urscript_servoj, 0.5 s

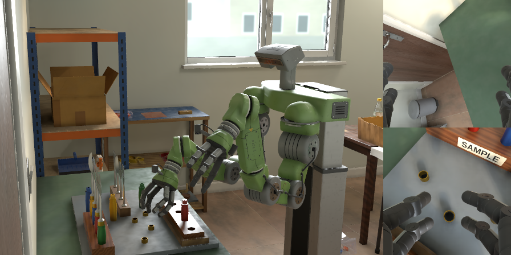R joints -31 3 72 52 36 -106 121, 598 122 93, 53 36 -77, 56 -83 0, 37, tips 18 -27 147, 18 26 147, -18 26 146, -18 -26 147. L joints 32 23 74 66 117 158 141, 543 468 321, 66 33 -68, -29 -72 -63, 126, tips 18 74 147, 18 -74 147, -18 -74 147, -18 74 147. Torso joints 541. Base. Camera 922 1658 745, -28 -93 -22, -96 29 1
servoj([-0.5377, 0.0553, 1.2600, 0.9083, 0.6242, -1.8516, 2.1174]) # right
rq_move(181) # right
set_thumb([0.018, -0.027, 0.147]) # right
set_index([0.018, 0.026, 0.147]) # right
set_middle([-0.018, 0.026, 0.146]) # right
set_ring([-0.018, -0.026, 0.147]) # right
servoj([0.5671, 0.4094, 1.2963, 1.1494, 2.0343, 2.7516, 2.4613]) # left
rq_move(0) # left
set_thumb([0.018, 0.074, 0.147]) # left
set_index([0.018, -0.074, 0.147]) # left
set_middle([-0.018, -0.074, 0.147]) # left
set_ring([-0.018, 0.074, 0.147]) # left
set_torso([0.541])
set_base([0.000, 0.000, 0.0000])

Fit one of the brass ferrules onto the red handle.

servoj([-0.5367, -0.0142, 1.1543, 0.9825, 0.5129, -1.6176, 2.0235]) # right
set_middle([-0.018, 0.027, 0.147]) # right
set_ring([-0.018, -0.027, 0.147]) # right
servoj([0.5664, 0.4092, 1.2956, 1.1505, 2.0341, 2.7506, 2.4619]) # left
set_base([0.000, 0.000, -0.0003])
